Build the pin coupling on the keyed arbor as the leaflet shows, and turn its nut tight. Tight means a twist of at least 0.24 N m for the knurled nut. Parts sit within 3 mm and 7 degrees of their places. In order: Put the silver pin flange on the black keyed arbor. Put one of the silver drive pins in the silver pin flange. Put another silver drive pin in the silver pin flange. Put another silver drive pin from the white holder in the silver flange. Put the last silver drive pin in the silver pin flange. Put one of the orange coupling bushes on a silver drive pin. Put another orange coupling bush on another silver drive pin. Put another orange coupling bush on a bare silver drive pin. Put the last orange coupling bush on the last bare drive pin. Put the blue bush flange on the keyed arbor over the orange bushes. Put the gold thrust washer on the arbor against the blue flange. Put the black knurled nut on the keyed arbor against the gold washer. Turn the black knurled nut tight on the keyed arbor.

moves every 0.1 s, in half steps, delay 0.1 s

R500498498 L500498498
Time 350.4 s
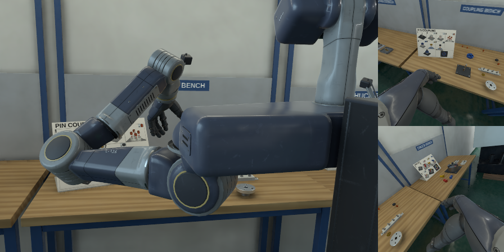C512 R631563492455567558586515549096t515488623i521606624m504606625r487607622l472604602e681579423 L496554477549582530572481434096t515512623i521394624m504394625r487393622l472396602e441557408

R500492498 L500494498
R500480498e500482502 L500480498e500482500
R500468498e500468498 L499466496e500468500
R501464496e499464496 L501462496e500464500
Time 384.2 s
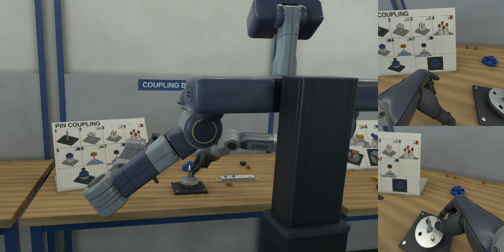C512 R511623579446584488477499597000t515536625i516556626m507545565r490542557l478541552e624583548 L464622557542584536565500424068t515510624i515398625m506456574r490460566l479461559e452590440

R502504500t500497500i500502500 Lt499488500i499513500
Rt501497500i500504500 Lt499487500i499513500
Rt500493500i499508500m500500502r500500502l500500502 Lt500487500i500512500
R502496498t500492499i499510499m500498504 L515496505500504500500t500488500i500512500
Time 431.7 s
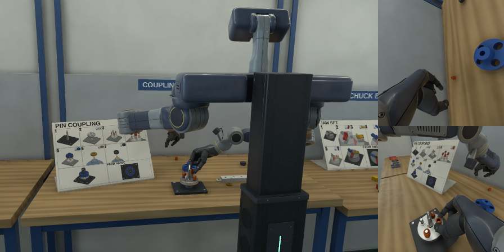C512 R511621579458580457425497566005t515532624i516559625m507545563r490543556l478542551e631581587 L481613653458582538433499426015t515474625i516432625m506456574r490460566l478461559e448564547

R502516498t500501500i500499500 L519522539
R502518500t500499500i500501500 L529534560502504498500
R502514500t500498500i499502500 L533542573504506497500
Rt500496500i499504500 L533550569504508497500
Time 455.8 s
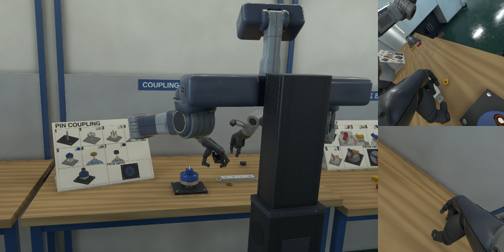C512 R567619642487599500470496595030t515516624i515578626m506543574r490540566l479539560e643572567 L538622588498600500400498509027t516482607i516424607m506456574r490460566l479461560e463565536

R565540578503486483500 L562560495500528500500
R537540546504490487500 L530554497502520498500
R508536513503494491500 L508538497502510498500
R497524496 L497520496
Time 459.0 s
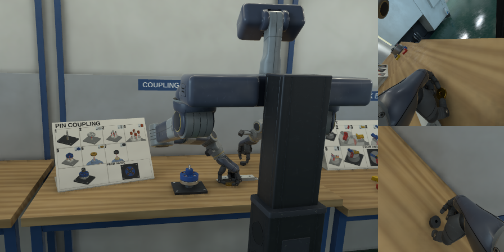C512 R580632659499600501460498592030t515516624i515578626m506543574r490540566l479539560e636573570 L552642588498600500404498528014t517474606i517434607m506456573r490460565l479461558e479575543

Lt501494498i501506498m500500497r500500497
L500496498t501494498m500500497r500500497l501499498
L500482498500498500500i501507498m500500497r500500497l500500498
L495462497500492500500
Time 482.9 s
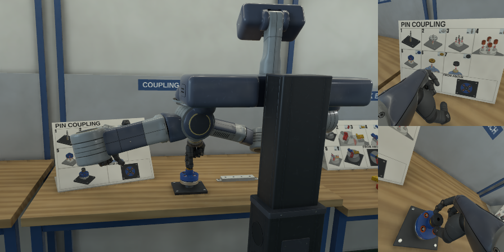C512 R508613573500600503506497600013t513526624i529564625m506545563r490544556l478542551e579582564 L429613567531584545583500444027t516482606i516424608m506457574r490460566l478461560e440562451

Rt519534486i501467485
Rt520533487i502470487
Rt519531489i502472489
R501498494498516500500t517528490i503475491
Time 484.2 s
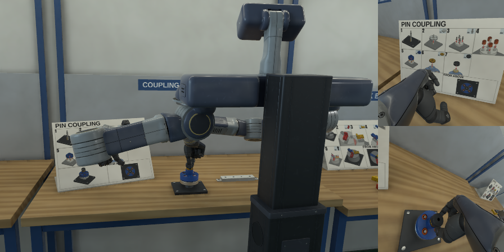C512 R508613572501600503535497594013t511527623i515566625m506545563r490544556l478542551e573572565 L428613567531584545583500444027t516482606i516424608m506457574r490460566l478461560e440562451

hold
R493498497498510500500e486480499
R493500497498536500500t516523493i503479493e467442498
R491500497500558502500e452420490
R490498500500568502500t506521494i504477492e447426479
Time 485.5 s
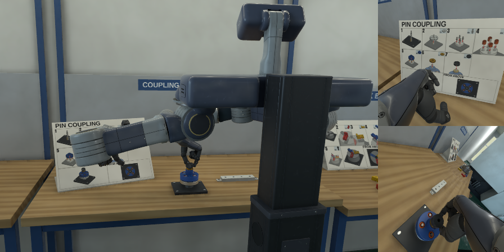C512 R508613572502600501591497541006t501533621i515563625m506545563r490544556l478542551e557551558 L428613567531584545583500444027t516482606i516424608m506457574r490460566l478461560e439562451

hold
Rt516509499
hold
Rt510506500i501489497
R492494503t502501500i500497499
Rt500499500i500501500
R494492501t501497500i500502500
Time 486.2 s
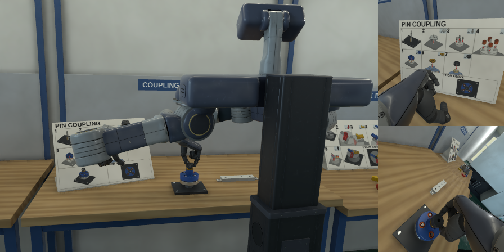C512 R508613572502600501591497541007t500533621i516565625m506545563r490544556l478542551e557551558 L428613567531584545583500444027t516482606i516424608m506457574r490460566l478461560e439562451

Rt502496500i501501499
Rt504494501i501502500m500500501r500499501l500500501
R504500497498488500500t509486502i500509500m500499505r500498504l500499504
R504502497500456500500t512487503i500510500m500500506r500499503l500499503e517482517
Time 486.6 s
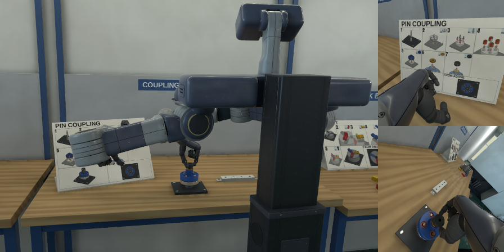C512 R507612573502600502591498541015t501528621i516570625m506545563r490543556l478542551e557550558 L428613567531584545583500444027t516482606i516424608m506457574r490460566l478461560e439562451

R504502497500426500500t509492502i499506500m500500506r500498506l501498505
R504500497500416500500t505498501i499501500m500500506r500499504l501500503
R504498497500414500500t502500500m500499505r500500504l500500503e547470534
R504498499500414500500t502500500i500499500r500500502l500500502
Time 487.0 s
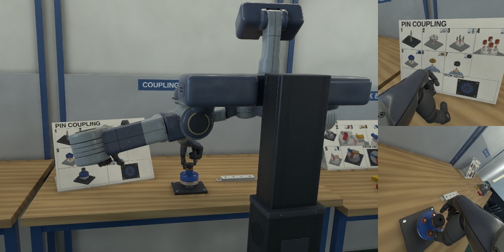C512 R507613572501600502563498578031t513516624i515579626m506544571r490541562l478540556e564546564 L428613567531584545583500444027t516482606i516424608m506457574r490460566l478461560e440562451

R504498499500416500500r500500502e557470533
R502498498500416500500r500500502
R502498498500426500500r500500502l501500501
R504498497500458500500r500499501e535486514
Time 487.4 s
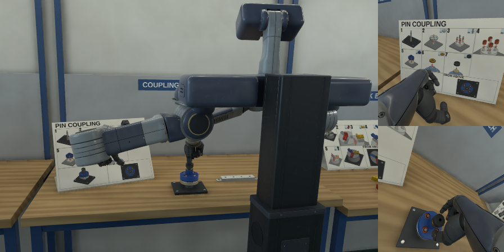C512 R507613573500600502502498600030t515516624i515578626m506543574r490541565l478540558e576539571 L428613567531584545583500444027t516482606i516424608m506457574r490460566l478461560e440562451

Rl500499501
hold
R502500498500500500500
hold
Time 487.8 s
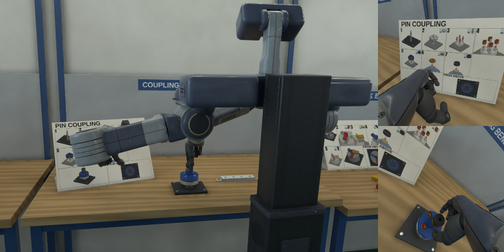C512 R507613572500600502484498599030t515516624i515578626m506543574r490540566l478539559e581537573 L428613567531584545583500444027t516482606i516424608m506457574r490460566l478461560e440562451

Rt500506500i500494500
Rt500512500i500488500
Rt500511500i500487500
Rt500510500i500494500
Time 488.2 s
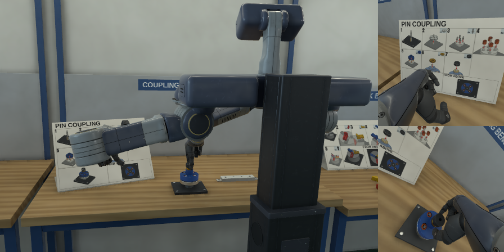C512 R507613572500600502483498599021t515521624i515572626m506543574r490540566l478539560e581537573 L428613567531584545583500444027t516482606i516424608m506457574r490460566l478461560e440562451

Rt501505498i501490497
Rt502518494i503477492m500500497r500500497l501501498
Rt504530488i506466486
Rt504531488i506467486m500500497r500500497l501501497
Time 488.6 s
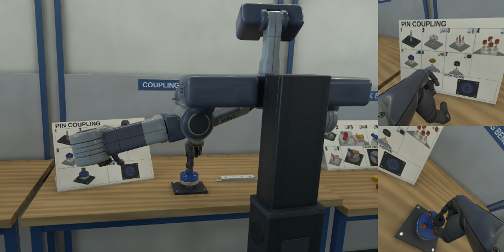C512 R507613573500600502484498599015t515526624i515568625m506544572r490540564l479539558e581537573 L428613567531584545583500444027t516482606i516424608m506457574r490460566l478461560e440562451

Rt504533487i506465485m500500497r500500497
Rm500500497r500500497l500500498
Rm500500497r500500497l500500498
R500498498500510500500
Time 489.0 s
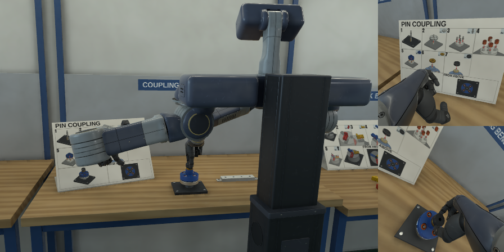C512 R507613573500600502484498599014t515527624i517568626m506544568r491540561l479540555e581537573 L428613567531584545583500444027t516482606i516424608m506457574r490460566l478461560e440562450

R500498498500538500500i504465485m500500497r500501497l500501498
R500498498498564502500e447520477
R502498498500576500500t507531488m500500497l500501498
R502498498500578500500i504467486m500501498r499501498l500501498
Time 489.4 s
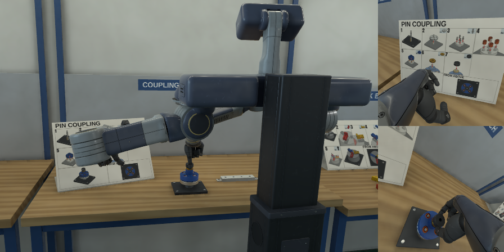C512 R507613573500600502517498599013t508527623i517567625m507544565r491541558l479541553e575540570 L428613567531584545583500444027t516482606i516424608m506457574r490460566l478461560e440562450

R504498497500578500500t514529490i503469487m500501498e447526467
R505498495500568500500t519528491i503470488r499501499
R501496496500540502500t521526491i503472489r500502499
Rt521525492i503474490
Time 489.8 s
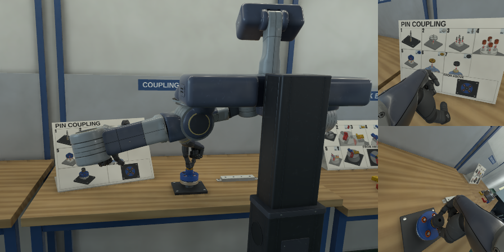C512 R508613572502600502563497578011t504529622i516566625m507545563r490542556l478542551e564545564 L429613567531584545583500444027t516482606i516424608m506457574r490460566l478461560e440562451

Rt519523492i504476491
Rt518522493i502477492
Ri501476491
R492498503500502502500t518522492i502477491
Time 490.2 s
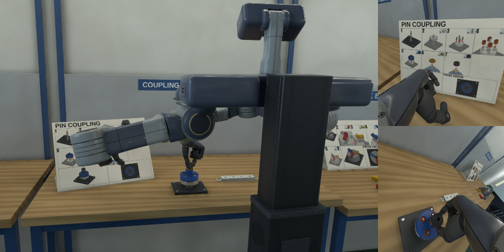C512 R508613572502600502565498576011t508529623i515566625m507545563r490543556l478542551e564546564 L429613567531584545583500444027t516482606i516424608m506457574r490460566l478461560e440562451

Rt519521493i504479493
Rt519520493i503480493
R492496503t512513497i502486496
Rt503503499i500497499
R492494503t500499500i500501500
Rt501497500i500501500
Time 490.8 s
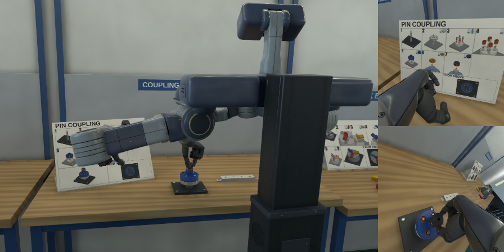C512 R508613572502600501565498576012t507529623i515567625m507545563r490543556l478542551e563546563 L428613567531584545583500444027t516482606i516424608m506457574r490460566l478461560e439562451

R498494502t501497500i501501500
R502492502t502494500i501502499m500500501r500499501l500500501
R504488499t505485501i501512500m500499505r500498504l501498503
R504472499t505484501i500519499m500498507r500497505l500499503e502480500
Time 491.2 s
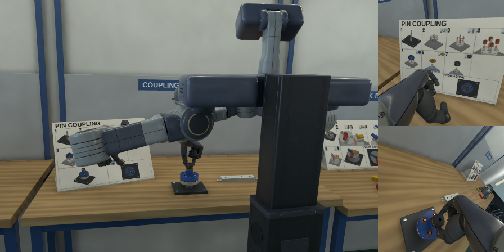C512 R507612572501600502565498576019t508524623i515572625m507545563r490543556l478542551e563546564 L428613567531584545583500444027t516482606i516424608m506457574r490460566l478461560e439562451

R506456497502494502500t504488501i500511500m500499507r500499506l500498505e504454499
R520442486510474508500t503495501m500500506l500500503e531434515
R538436473519458513500r500500502l500500503e557430526
R560442461521452515500i500499500r500500502e570438528
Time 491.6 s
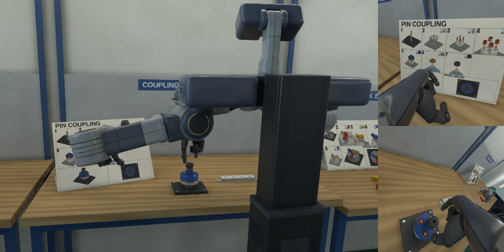C512 R508604571498600505558497581041t514508624i515586625m507543572r490540563l478540557e567537565 L428613567531584545583500444027t516482606i516424608m506457574r490460566l478461560e440562451

R571450455519452515500m500500501r500500502e575444523
R573458453519452513500r500500502l501500501e575456521
R572462451521452513500r500500502e570470518
R554480462516460511500e553482513
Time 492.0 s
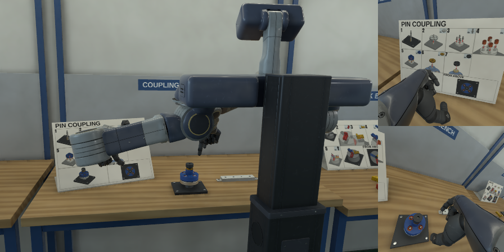C512 R521592563483597517527488596041t515508625i515586625m507543574r490540565l478540558e583524571 L428613567531584545583500444027t516482606i516424608m506457574r490460566l478461560e440562451

R527508481512470508500l500499501e530496507
R507518495507482505500
R502510498
hold
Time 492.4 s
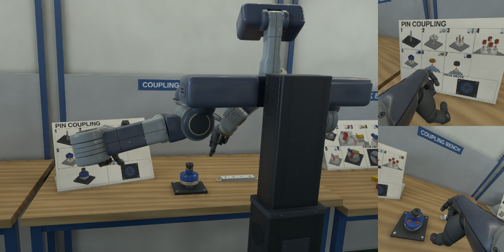C512 R528591558471593521505479598041t515508625i515586625m507543574r490540566l479539559e591522572 L428613567531584545583500444027t516482606i516424608m506457574r490460566l478461560e439562451

hold
hold
hold
hold
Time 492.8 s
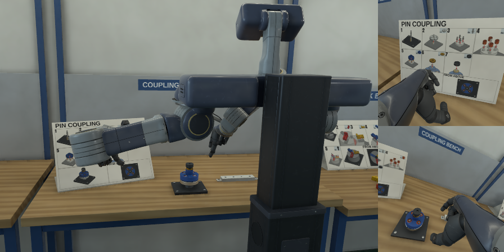C512 R528592558471593521504479598041t515508625i515586625m507543574r490540566l478539560e591522572 L428613567531584545583500444027t516482606i516424608m506457574r490460566l478461560e439562451

hold
hold
hold
hold
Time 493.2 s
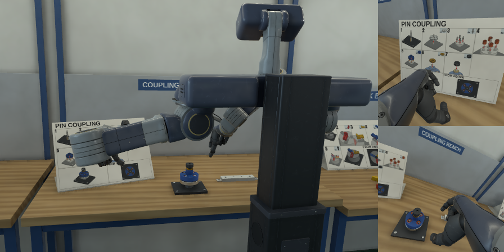C512 R528592558471593521504479598041t515508625i515586625m507543574r490540566l478539560e591522572 L428613567531584545583500444027t516482606i516424608m506457574r490460566l478461560e439562451

hold
hold
hold
hold
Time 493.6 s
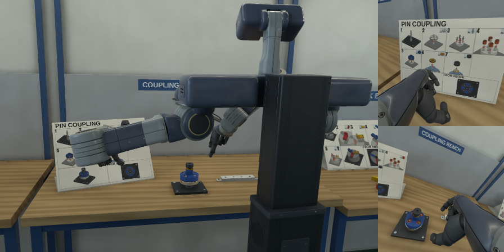C512 R528592558471593521504479598041t515508625i515586625m507543574r490540566l478539560e591522572 L428613567531584545583500444027t516482606i516424608m506457574r490460566l478461560e439562451

done
